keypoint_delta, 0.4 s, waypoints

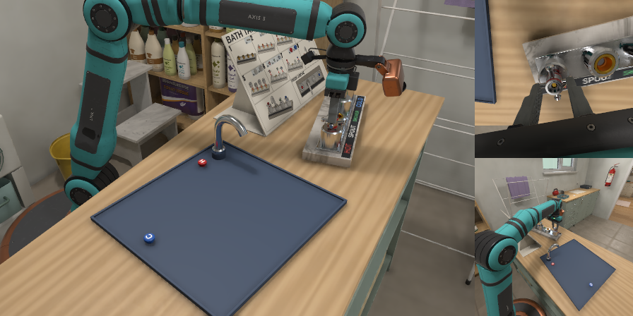R 236 528 936, 0 100 0, 33 0 94, 36. Base. Camera 652, -1 58 82, 100 1 0

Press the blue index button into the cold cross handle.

R500498500499499495502499504 B500500500
